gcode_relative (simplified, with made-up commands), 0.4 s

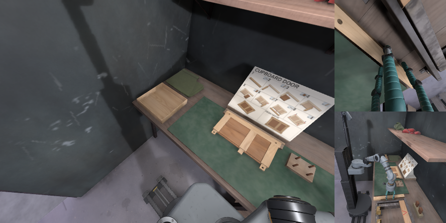R 468 -411 848, 0 -1 -100, 4 -100 1, 76. Base. Camera -8 221 1589, 43 43 -80, 71 -71 0

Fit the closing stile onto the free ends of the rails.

G91 G1 X0.0 Y0.0 Z0.0 A0.0 B0.0 C0.0 S49.0
